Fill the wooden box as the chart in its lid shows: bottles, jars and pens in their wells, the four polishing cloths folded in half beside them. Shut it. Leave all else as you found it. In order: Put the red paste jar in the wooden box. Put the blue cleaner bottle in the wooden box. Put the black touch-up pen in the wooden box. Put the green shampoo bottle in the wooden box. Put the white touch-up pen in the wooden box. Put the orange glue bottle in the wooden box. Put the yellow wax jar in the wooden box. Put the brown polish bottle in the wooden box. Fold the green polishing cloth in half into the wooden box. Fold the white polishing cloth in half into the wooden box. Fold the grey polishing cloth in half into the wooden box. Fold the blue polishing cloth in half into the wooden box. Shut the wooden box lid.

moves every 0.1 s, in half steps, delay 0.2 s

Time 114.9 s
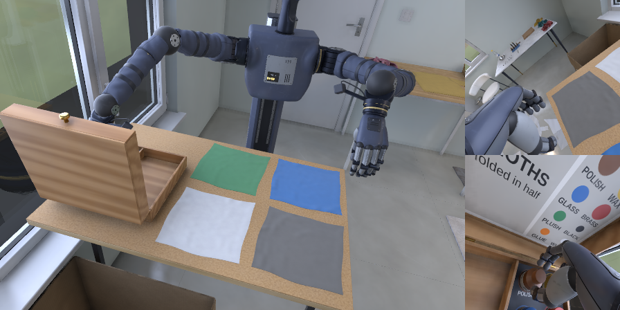C535 R405662439500600500449500414037t515521624i524573626m506573625r490540566l478540559e449579525 L594620424500600500524500597056t515488624i521418626m504418625r488417622l472415609e650591507

R507442503e489468525 L467516500
R524448507500494500500e488462531 L453524501500502500500
R544460514500486500500e487458535 L441532502500504500500
R563478518500480500500e484462540 L433536501500506500500
R578494521500478500500e482470540 L427538501500508500500
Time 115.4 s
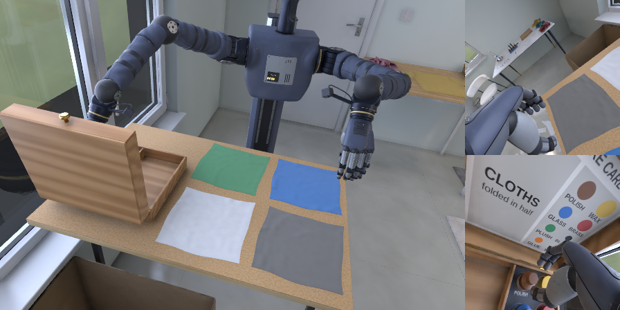C535 R410650441500600500454500411037t515521624i524573626m506573625r490540566l478540559e446570532 L583626424500600500525500597056t515488624i521418626m504418625r488417622l472415609e644593505

R586500521500476500500 L423540501500510500500
R586500519500474500500 L421542502500510500500
R586502513500474500500 L425540501498508500500
R585506505502476500500e503490504 L429538500498506500500
R584510493502478498500e499506496 L431536500500506500500
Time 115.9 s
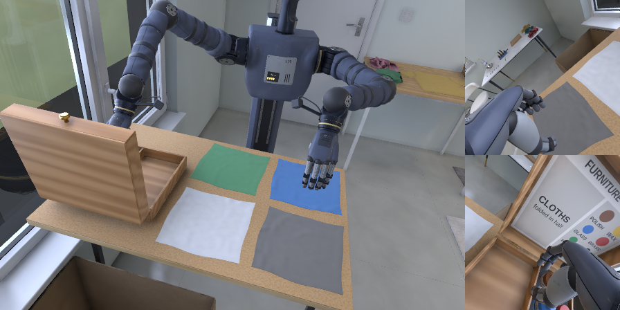C535 R432649446499600499475499403037t515521624i524573626m506573625r490540566l478540559e445561539 L562637424500600500533500594056t515488624i521418626m504418625r488417622l472415609e630598500

R585512485500478498500e502514487 L433534501500506500500
R584512481500478500500e505516483 L433536501498506500500
R586512481500478500500e506518478 L435534501498506500500
R586512481500478500500 L435534501500506502500
R584512481500478500500 L435534501500506500500
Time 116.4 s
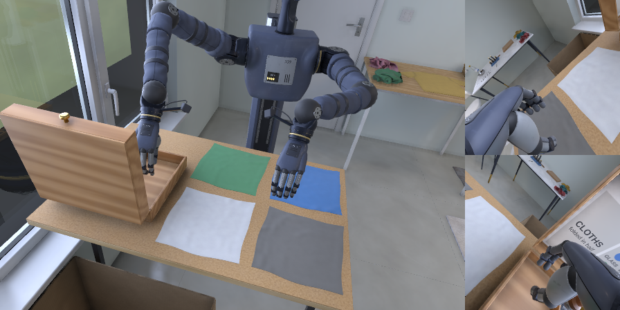C535 R458653442499600500498500400037t515521624i524573626m506573625r490540566l478540559e447564535 L542647424500600500539500592056t515488624i521418626m504418625r488417622l472415609e615602499

R574512481500480498500 L439530500498506500500
R564510485500484498500e506522480 L449526500498504500500
R547506489500488500500 L464520501500504500500
R531502494500492500500 L476512501
R516500497 L490504500
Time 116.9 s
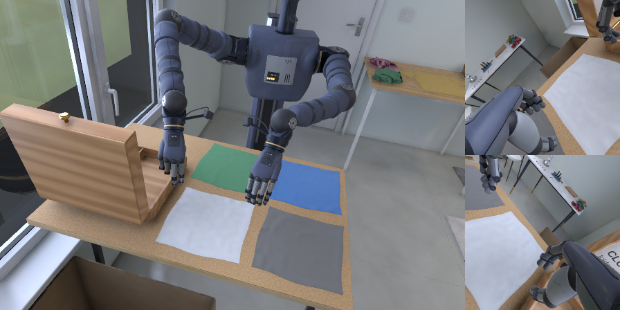C535 R475655437499600500513500401037t515521624i524573626m506573625r490540566l478540559e450568529 L528655425500600501543499590056t515488624i521418626m504418625r488417622l472415609e600607500

R506500501500498498500 L498500500
hold
hold
R500500500
hold
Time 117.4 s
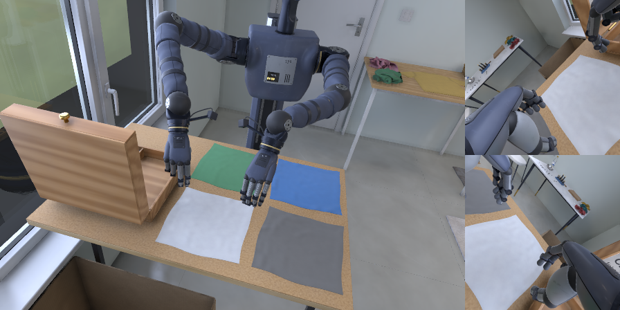C535 R476655437500600500514500401037t515521624i524573626m506573625r490540566l478540559e450569528 L527655425500600500543500590056t515488624i521418626m504418625r488417622l472415609e598607501

Rt500499500i500501500m500501500
Rt500493501i499509501m500505501r500499504l501499501
Rt500482502i498517502m500515502r499499521l502495511
Rt501477500i498526499m499525501r497522548l499507536
Rt500475497i498523497m498521500r495557550l495538547
Rm498518498r498560531l491566529
Rt500491498l494550508
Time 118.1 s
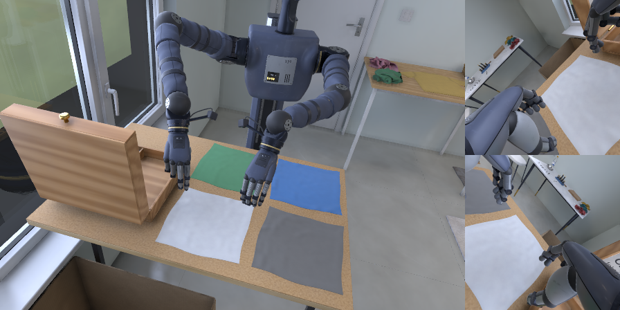C535 R476655437500600500514500401079t515500626i522596627m506593627r489548605l480539586e451569528 L527655425500600500543500590056t515488624i521418626m504418625r488417622l472415609e598607500

Rr502519498l499525495
Rr501509498l500509496
Rl500507497e494506501
Re483518506
Re475530507
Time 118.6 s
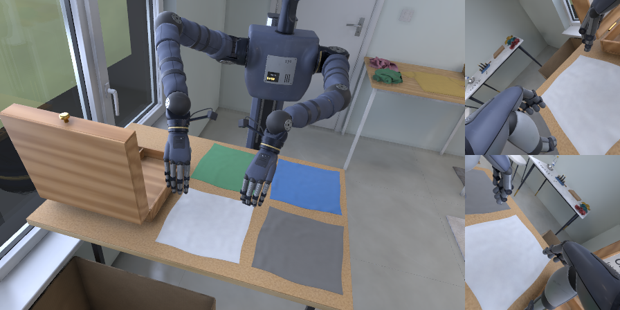C535 R476655437500600500514500401096t515488623i521606624m504606625r488606622l472601604e450569528 L527655425500600500543500590056t515488624i521418626m504418625r488417622l472415609e598607500

Rl500502499e473534509
Re473538509
Re475540509
Re483530506
hold
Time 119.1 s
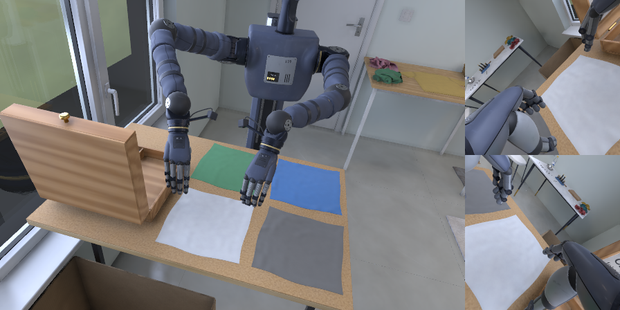C535 R476655437500600500514500401096t515488623i521606624m504606625r488607621l472604603e443579530 L527655425500600500543500590056t515488624i521418626m504418625r488417622l472415609e598607500

hold
hold
R500500502t500501500i500499500m500499500r500499500l500499500 L500500502t500499500i500501500m500501500r500501500
R500500510t500509501i500491501m500490500r500490500l500493504 L500500510t500496500i500502500r500502500l500502500
R501502524t500514501i500487501m500488500r500488500l500492504e495484513 L504502520t500492500i500504500m500502500
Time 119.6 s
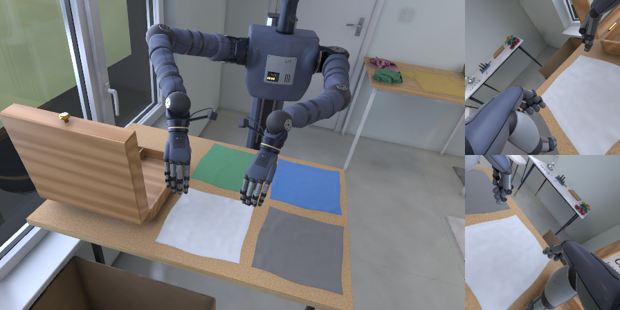C535 R476655437500600500514500401096t515488623i521605624m504606625r488606621l472604603e442580531 L527655425500600500543500590055t515488624i521418626m504418625r488417622l472415609e598607500

R502502540t500515501i500486500m500488500r500488500e494470522 L507504533t500498500i500501500m500501500l500501500e540496496
R505502554500498500500t500513500i500488500m500488500r500488500l501492503e491462528 L510504547t500502500
R505504564t500512500i500488500m500488500r500488500l500492503e483470536 L512504557500502500500
R502506571t500506500i500494500m500490500r500494500l500489502 L510504561
R503508573500498500500t500505500i500496500m500495500r500495500 L510506561
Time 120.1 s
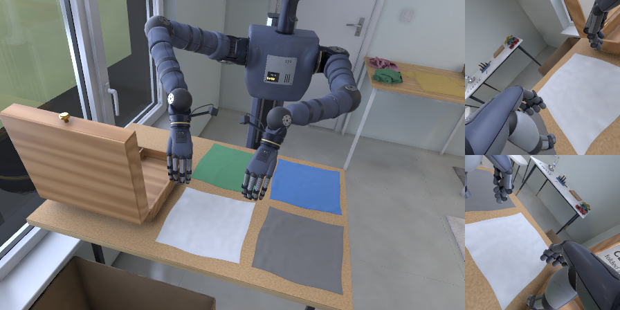C535 R477656449500600499515499401062t515509624i521585625m504586625r488586622l472591608e439573538 L529656435500600500544500590051t515486624i521420626m504419625r488419622l472417609e609606499

R503506573t500502500m500501500l500495500 L510506561
R502506571t500508500i500495500m500499500 L510506561
R504506571502498502500t500501500i500499500 L510506561
R506508570t500506500i500496500m500496500 L511508563502502500500
R510512569502498500500t500497500i500502500m500499500 L511512563e527502503
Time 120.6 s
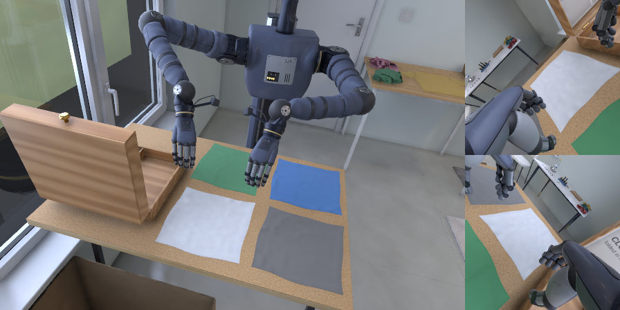C535 R477658468500600499516499401049t515516624i521579625m504581625r488582622l472583609e430575552 L532658452500600499544500590052t515487624i521420626m504419625r488419622l472417609e620608499

R515518566 L510516561e525502503
R521520561500498500500 L510520561500500500500e523506503
R526526556 L513526563
R531530553500500500500 L511530563500500500500
R535532552 L511532563
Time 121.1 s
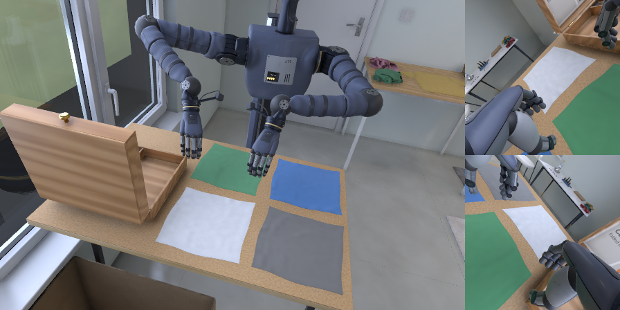C535 R483664487500600499518499402052t515514624i521580625m504580625r488582622l472583609e424583562 L535663470500600499545501590052t515487624i521420626m504419625r488419622l472417609e627610500

R535532550 L511532563500502500500
R530530545498500498500 L509528555
R526524538e502504489 L509524545500500500500e507512503
R520518527e507490482 L505518534
R514512518e507492484 L504512522500500500500
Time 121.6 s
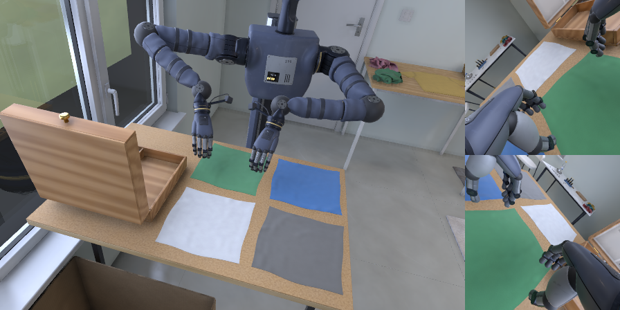C535 R490671498501600498517498402052t515514624i521580625m504580625r488582622l472583609e424587562 L538670484499600499545501589052t515487624i521420626m504419625r488419622l472417609e630615501

L502506512
hold
hold
R500500500
R498500500
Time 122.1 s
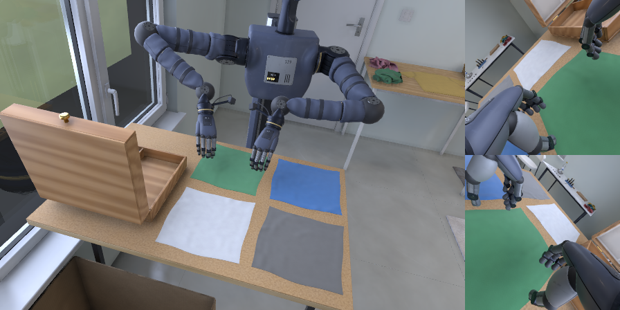C535 R492672501500600498518498402052t515514624i521580625m504580625r488582622l472583609e424586560 L538672487499600499545502589052t515487624i521420626m504419625r488419622l472417609e631616502

R493500504
R484498509
R470498514
R461496518500500502500
R459496519
R464496515500500500500e492630610
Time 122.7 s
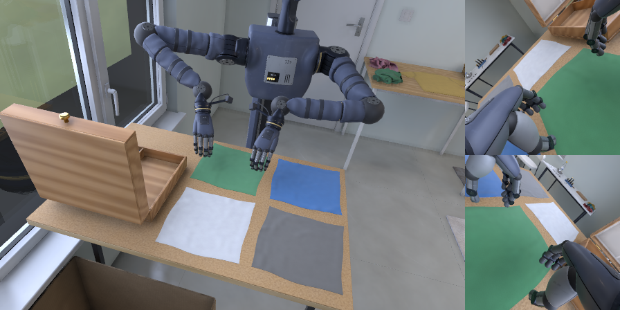C535 R487672503500600498518498402052t515514624i521580625m504580625r488582622l472583609e421592572 L538672487499600499545501589052t515487624i521420626m504419625r488419622l472417609e631616502

R467498517
R465498519
R467498519
R476498511
R485500505
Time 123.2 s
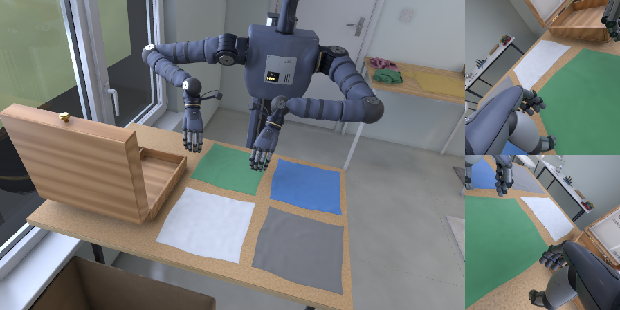C535 R477671508501600498518498402052t515514624i521580625m504580625r488582622l472583609e423622597 L538672487499600499545501589052t515487624i521420626m504419625r488419622l472417609e631616502

R492500502
hold
hold
hold
Re502510502
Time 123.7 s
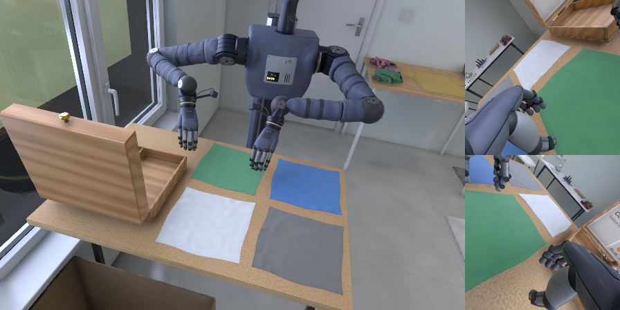C535 R474671509500600498518498402052t515514624i521580625m504580625r488582622l472583609e424623600 L538672487499600499545501589052t515487624i521420626m504419625r488419622l472417609e631616502

Re511534506
Re522556510
Re528566509
R500500502e532568508
Re538570505
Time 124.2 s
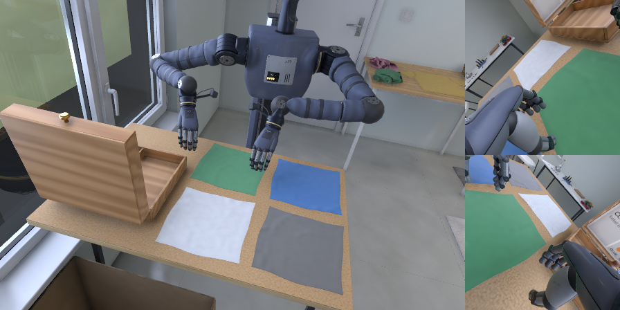C535 R474671509500600498518498402052t515514624i521580625m504580625r488582622l472583609e428634602 L538672487499600499545501589052t515487624i521420626m504419625r488419622l472417609e631616502

Re537560501
hold
hold
R507502496 L500502500
R517504493
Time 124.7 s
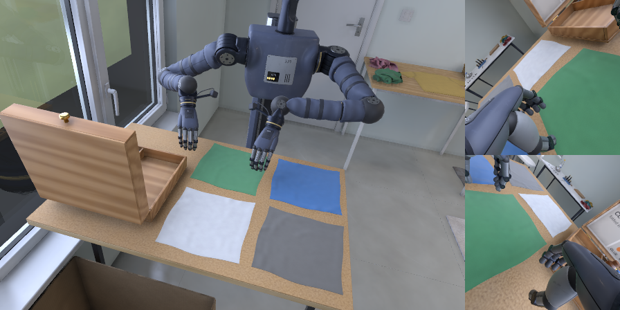C535 R474671509500600498518498402052t515514624i521580625m504580625r488582622l472583609e435645602 L538672487499600499545502589052t515487624i521420626m504419625r488419622l472417609e631616502

R528504486 L500504500
R537506482 L500506500
R543508481 L500506500
R545510481 L500506500
R547512478 L500506500
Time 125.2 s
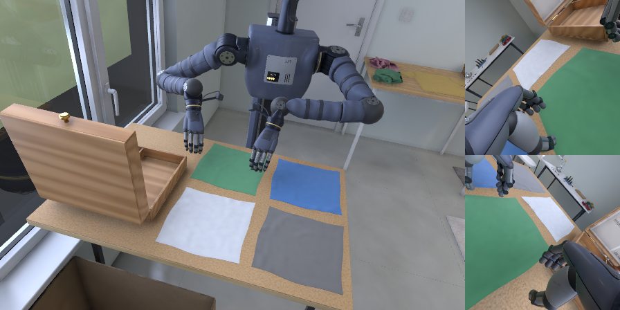C535 R482673505500600498518498402052t515514624i521580625m504580625r488582622l472583609e434647594 L538673487499600499545501589052t515487624i521420626m504419625r488419622l472417609e630617502

R545514479 L500508500
R532518485 L502516500
R517524493 L502524500
R508522498 L500522502
R502516500 L498516502
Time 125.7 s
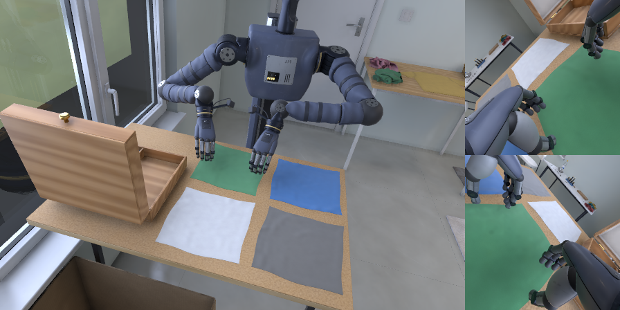C535 R492678501500600498517498402052t515514624i521580625m504580625r488582622l472583609e439654585 L538678487499600499545501589052t515487624i521420626m504419625r488419622l472417609e630619502

R500510500 L500508500
hold
hold
L500500500
hold
R500502500 L500502500
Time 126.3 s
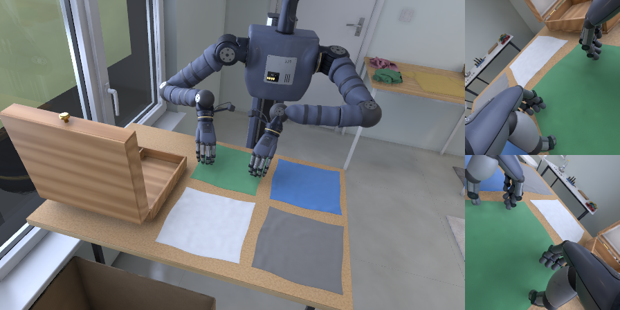C535 R492680501500600498518498402052t515514624i521580625m504580625r488582622l472583609e439655586 L538679487499600499545501589052t515487624i521420626m504419625r488419622l472417609e630621503

R500506500 L500506500
R500508502 L500506500
R500508502 L500506500
R500506500 L500506500
R500506500 L500506500
R500506500 L500506500
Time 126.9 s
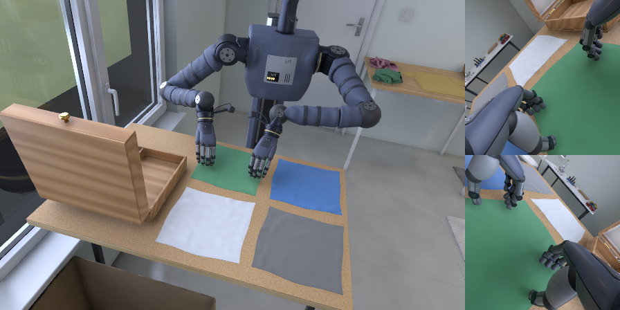C535 R492682501500600498518498402052t515514624i521580625m504580625r488582622l472583609e440655587 L538681487499600499545501589052t515487624i521420626m504419625r488419622l472417609e630622503

R500508500 L500508502
L500508500
R500506500 L500506500
L500508500
hold
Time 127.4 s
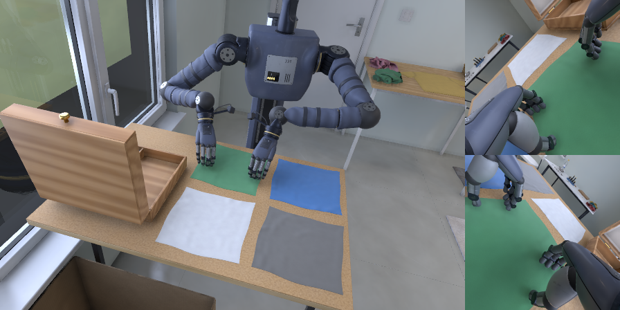C535 R492682501500600498518498402052t515513624i521580625m504580625r488582622l472583609e440655587 L538682487499600499545502589052t515487624i521420626m504419625r488419622l472417609e630622503

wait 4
Lm500501500
hold
hold
Rt501502500i500499500r500493500l500494500 Lt501496500i500502500r500507500l500506500
Rt501509500i500496500m500498500 L502506500t501489499i500506499m500503499
Rt501503500i500499500m500499500 Lt502482498i500509499m500505499l500505500
Rt501510499i500495500m500497500 Lt502480497i500509499m500506499r500503500l500503500
Rt501503500i500498500m500499500r500499500l500499500 L499506496t501487498m500505500r500504500l500504500
Rt501509499i500495499m500498499r500498500l500498500 L499506496t500496500i500504500m500504500r500506500l500506500
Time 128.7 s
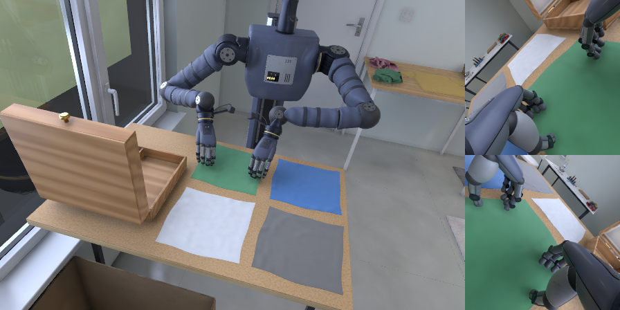C535 R492682501500600498518498402049t514515624i521578625m504579625r488575622l472577609e440655587 L538682488499600499545501589037t515477623i521427625m504423625r488425622l472423609e630623503

Rt501501500i500501500m500499500r500503500l500503500 Lt499503501i500502500m500504500r500506500l500506500
Ri500502500 Lt499504501r500505500l500505500
R500504498t500502500i500501500m500501500r500497500l500497500 L502508502t499504501r500502500l500502500
Rt501508500i500496500m500499500 Lt499506501i500498500m500499500r500497500l500497500
R500506498t500503500i500499500 Lt499509502i500496501m500498501r500493500l500493500
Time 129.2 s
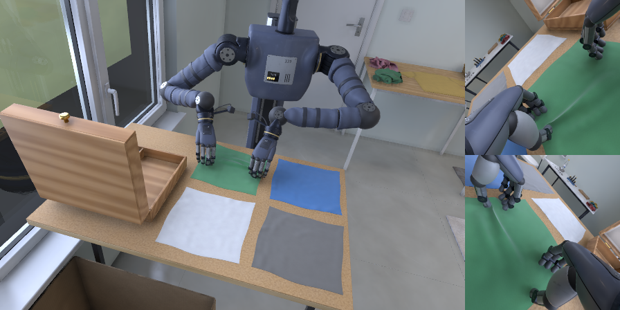C535 R492682501500600498518498402046t515516624i521576625m504577625r488577622l472579609e440655587 L538682487499600498545502589026t516470623i521431625m504428625r488433622l472431609e630623503

Rt501511499i500496500m500497500 Lt499510502i500495501m500497501r500493500l500493500
Rt500503500i500499500m499500500 Lt499511502i500495501r500495500
Rt501509499i500496500m500499500r500499500l501499500 L502508500t499512501i500495500
Rt500501500i500502500r500504500l501503500 Lt499513501m500498500
R500504498 L502506500t500513501
